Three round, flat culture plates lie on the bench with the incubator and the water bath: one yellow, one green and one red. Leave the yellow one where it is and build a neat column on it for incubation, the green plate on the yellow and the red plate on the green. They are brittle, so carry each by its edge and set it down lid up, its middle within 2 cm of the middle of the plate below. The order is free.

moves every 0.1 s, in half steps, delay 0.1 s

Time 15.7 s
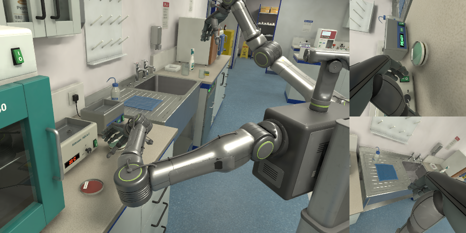C523 R551538607500600500456500590115t518487647i525624648m505625649r485625645l467623622e619546564 L434657508435575486527506404105t518506648i525383649m505383649r485382645l467382625e480625406

L488498385498452500500
L485496383498452502500
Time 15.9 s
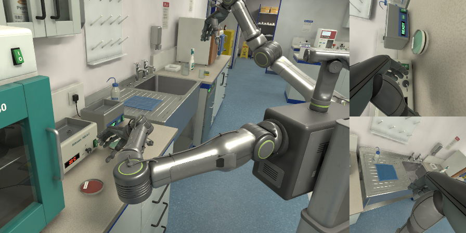C523 R551538607500600500456500590115t518487647i525624648m505625649r485625645l467623622e619546564 L433657499438575477540505409105t518506648i525383649m505383649r485382645l467382625e480618401

L485496383498452500500
L486496385500450500500
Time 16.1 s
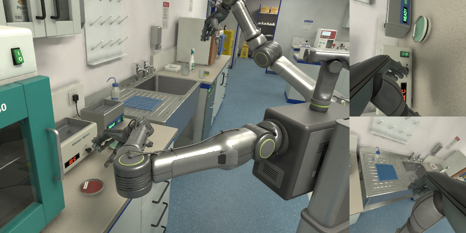C523 R551538607500600500456500590115t518487647i525624648m505625649r485625645l467623622e619546564 L432657489441575469552505415105t518506648i525383649m505383649r485382645l467382625e481609398

L486498387500452500500
L486500393500454500500
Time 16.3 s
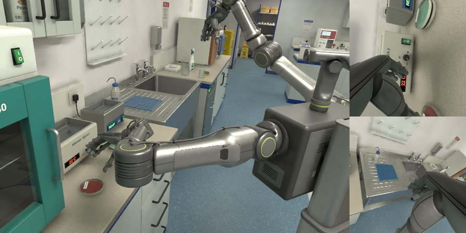C523 R551538607500600500456500590115t518487647i525624648m505625649r485625645l467623622e619546564 L431657479446575461563505422105t518506648i525383649m505383649r485382645l467382625e482598396

L487506405498460500500
L491514421498466500500
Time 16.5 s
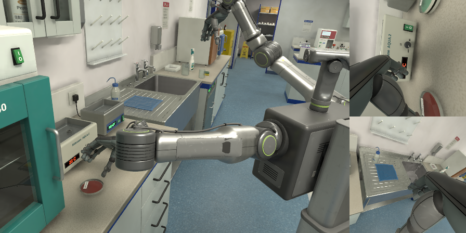C523 R551538607500600500456500590115t518487647i525624648m505625649r485625645l467623622e619546564 L430658471451575455572506431105t518506648i525383649m505383649r485382645l467382625e483586396

L495512444498478500500
L499506466
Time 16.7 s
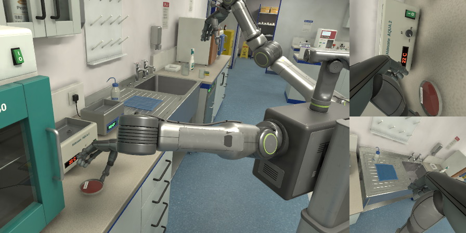C523 R551538607500600500456500590115t518487647i525624648m505625649r485625645l467623622e619546564 L429659464456574450579506439105t518506648i525383649m505383649r485382645l467382625e483579398

hold
L503496492500498500500
